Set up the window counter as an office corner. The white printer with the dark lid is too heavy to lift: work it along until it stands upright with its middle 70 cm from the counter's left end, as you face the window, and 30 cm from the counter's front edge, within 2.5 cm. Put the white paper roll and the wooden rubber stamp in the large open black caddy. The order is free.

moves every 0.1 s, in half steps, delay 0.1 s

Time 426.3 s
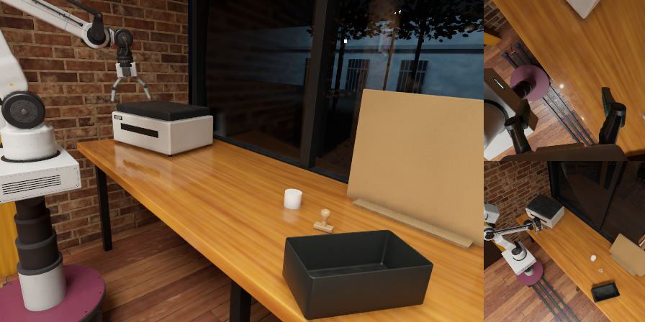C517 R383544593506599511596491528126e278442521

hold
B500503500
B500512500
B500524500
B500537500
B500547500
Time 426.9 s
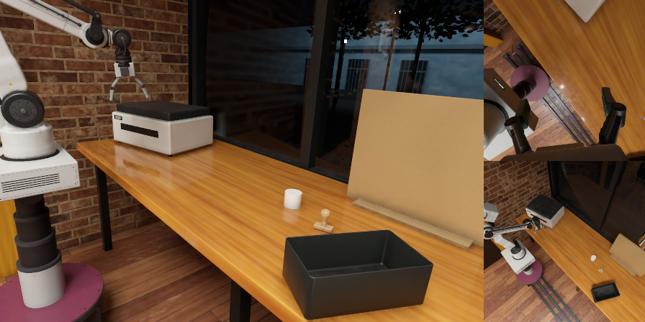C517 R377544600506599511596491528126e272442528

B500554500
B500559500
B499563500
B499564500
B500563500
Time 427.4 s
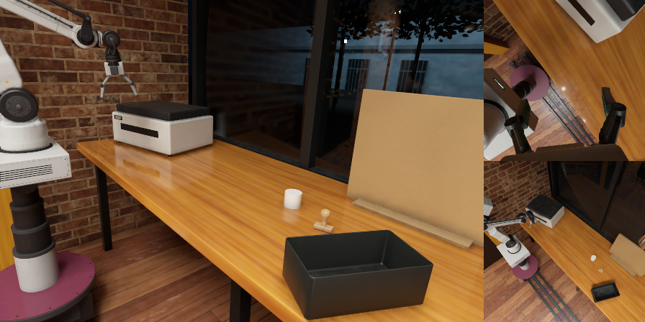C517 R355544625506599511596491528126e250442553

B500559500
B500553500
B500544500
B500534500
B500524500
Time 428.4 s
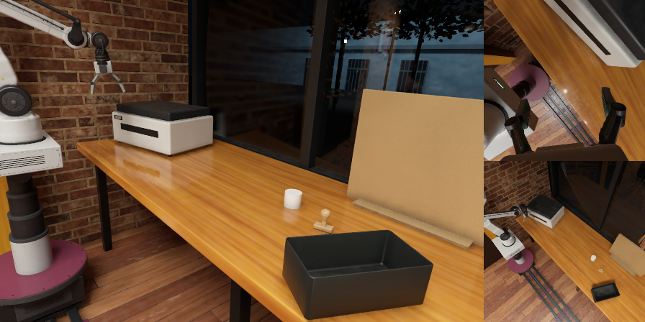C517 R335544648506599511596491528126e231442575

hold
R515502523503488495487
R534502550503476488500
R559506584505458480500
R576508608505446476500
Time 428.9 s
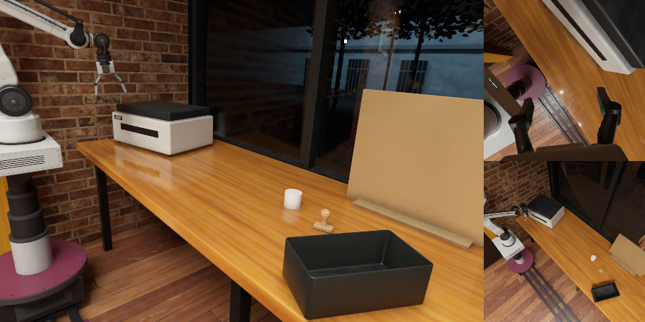C517 R340544654510599514591486539113e236441578

R590508626505436471500
R596508636504432469500
R598510641501430467500
R600510642498430468500
R599512644494430471500
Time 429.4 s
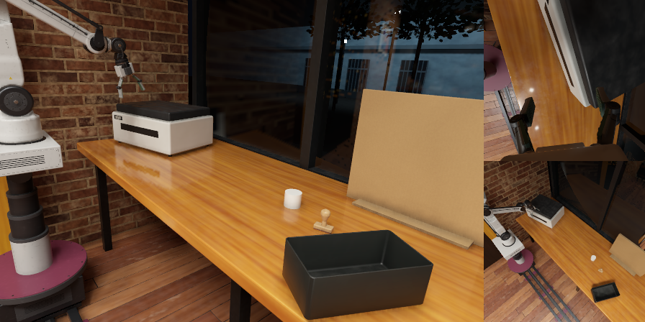C517 R360546682522595522558469575113e258438593

R600514642492432471500
R598516641488432474500
R598516641486432478500
R598518641483430480500
R598520641480430486500
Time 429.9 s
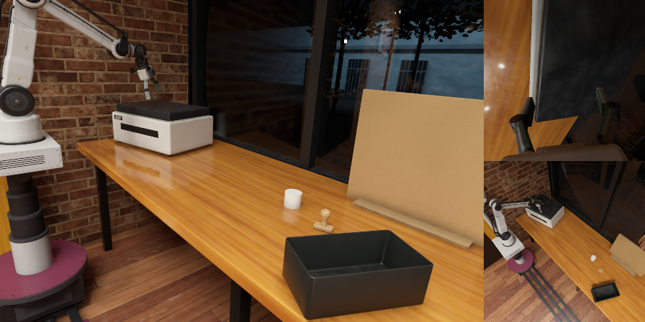C517 R381549711526593525510472595113e280443615

R596522640478430491500
R594524640475430497500
R593526637476430499500
R592526631477432502500
R588528625481436502500
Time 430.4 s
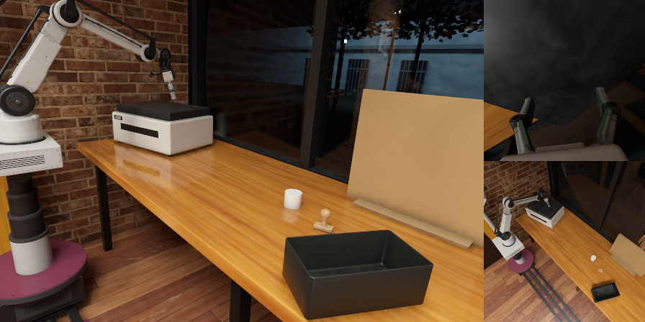C517 R401554740516597519460489591113e304461640

R581528617485438499500
R574528608488444497500
R568526598494448495500
R563526591495454493500
R554524580497460492500
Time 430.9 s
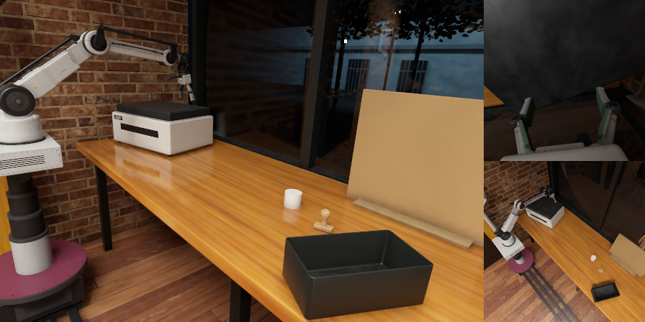C517 R417560762510598515427497569113e322491660

R547522568499466493500
R531516546500476496500
R517510524
hold
R501500503501498498500
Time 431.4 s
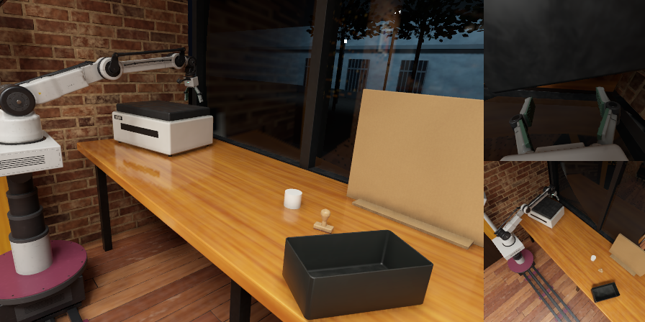C517 R423563771510598515417500556113e329516669

R502498501
hold
hold
R496518509
R489536517
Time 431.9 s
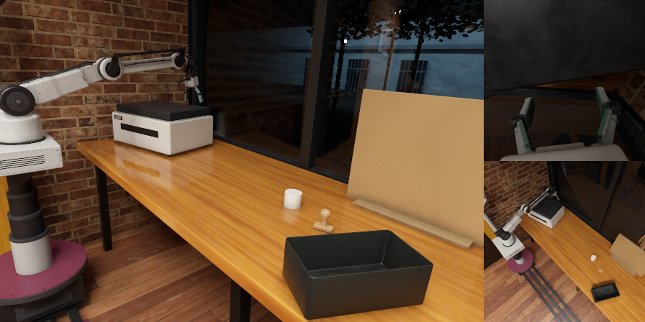C517 R423563771511598516417500555113e329515669

R488552521500502500500
R489558517
R493554510
R496548505
R492530494500502500500
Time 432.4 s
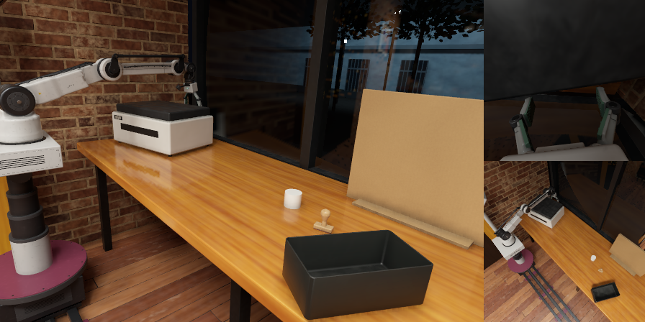C517 R422574774511598516417500556113e328516670

R489512481500504500500
R487498476501506503500
R489492477501508503500
R491490478
hold
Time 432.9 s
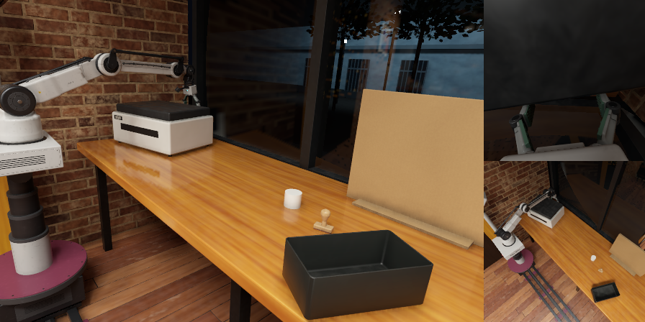C517 R420576773510598515417500556113e327510669

hold
hold
hold
R491492487503508499500
hold
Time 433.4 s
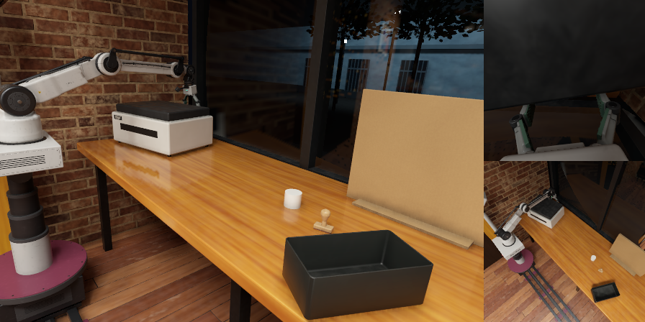C517 R420576772510598515418500557113e327509668

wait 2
R490490484503510499500
R488488479503512499500
R488488474502514501500
R488488470
R487488467502514501500
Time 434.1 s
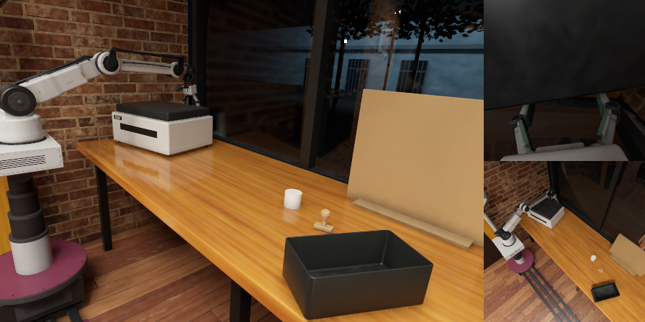C517 R420576771510599514418500558113e327508667

R485490466502516501500
R485490466
R486490469500514500500
R486490469499514502500
R487490467499514502500
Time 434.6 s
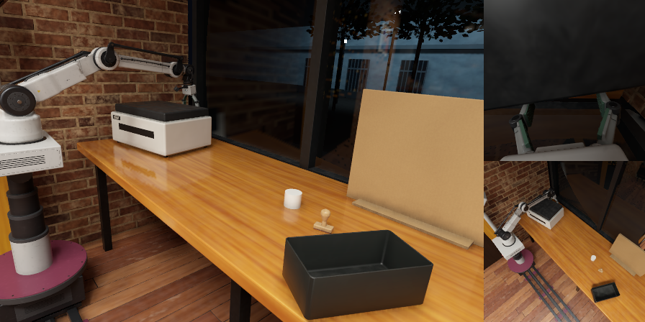C517 R420575766509599513420499561113e326502665

R486490464499516502500
R487492463497516501500
R487492463497516501500
R486492460497516501500
R487492458497516501500
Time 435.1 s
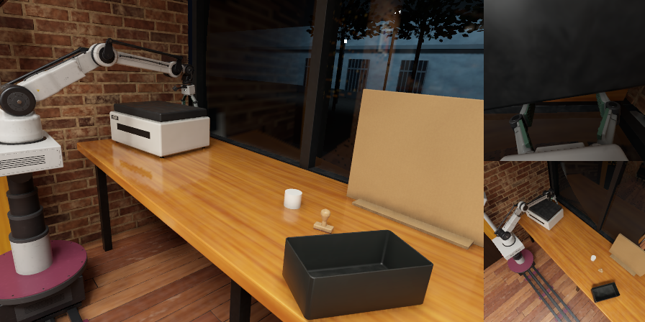C517 R419575761508599511423499564113e325497663

R486492455497516501500
R486492455497516501500
R486492455497516501500
R486492455496514503500
R486492455496514503500
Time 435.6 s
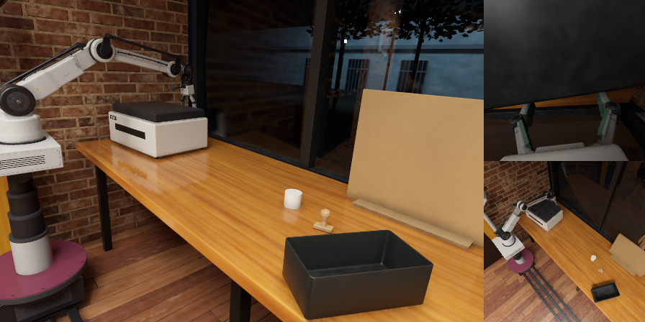C517 R417575754507599508426499568113e324492660

R486492455496514503500
R486492455
R485492457497512501500
R483492456497510501500
R483492458497510501500
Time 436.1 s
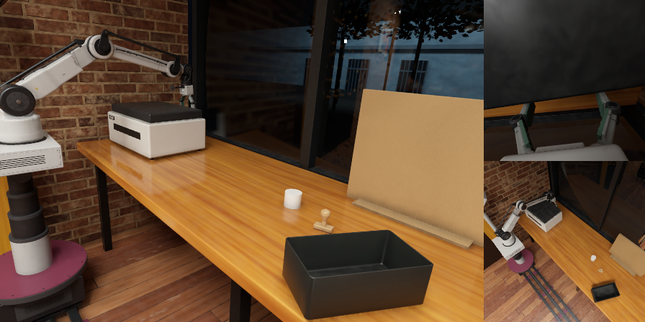C517 R417575748505600505430500572112e323488657

R483492458496508503500
R483492458496508503500
R483492458
R483492456497506501500
R483492456499506502500
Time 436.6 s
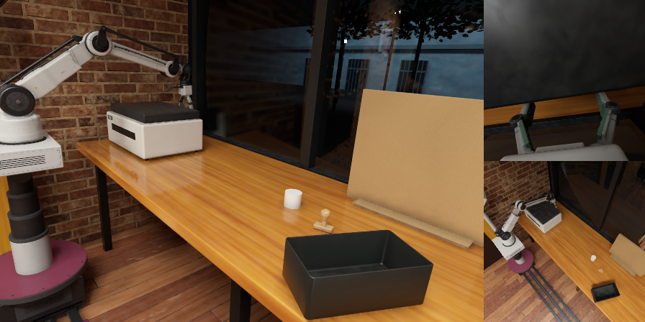C517 R415575741503600503434500575112e322485654

R483492456497506501500
R483492456497504501500
R483492456496504503500
R483492458
R483492458499502502500
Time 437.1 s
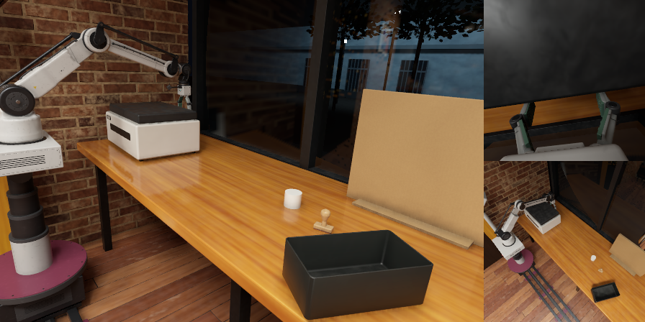C517 R414575735501600500438500578113e322481651

R483492458499500502500
R483492458499500502500
R483492458500500500500
R483492456
R483492456500498500500
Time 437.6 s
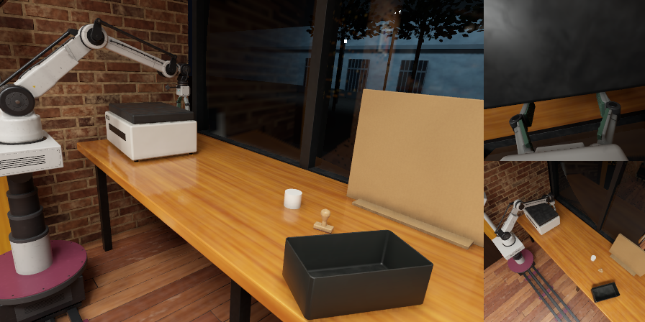C517 R413575728500600500442500581113e320477648

R484492465
hold
hold
hold
R504486502500496500500
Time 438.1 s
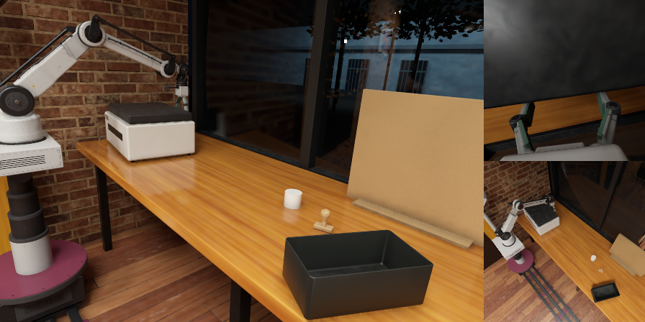C517 R412575725500600500444500583114e319476646

R518474513500498500500
R519442516
R506420519500494500500
R459422525500476500500
R409440536500456500500
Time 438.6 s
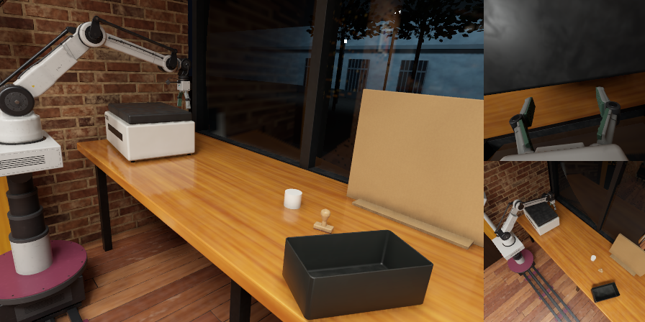C517 R413564728500600500440500580113e319475646

R373472550500438500500
R355490556500428500500
R348498557500424500500
R345504558500424500500
R343504557499424502500
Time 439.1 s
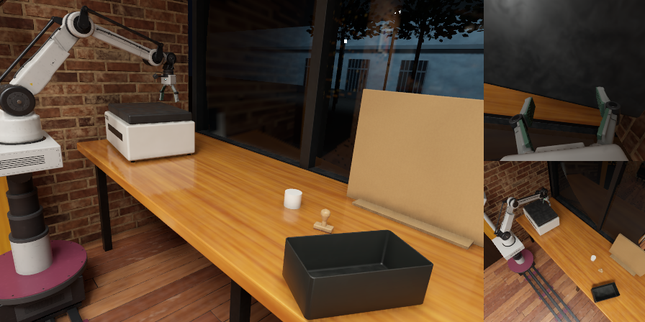C517 R384561740501600500409501542113e303465647

R343504557499424502500
R343504557499424502500
R343504557499424502500
R343502557499424502500
R345504558500424500500
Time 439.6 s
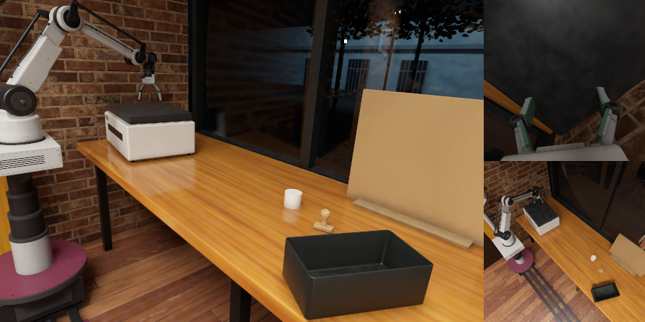C517 R351561752501600500401501488113e290460649

R345506558502426501500
R353512555501430503500
R389536541499446502500
R430560526499466502500
R468574511
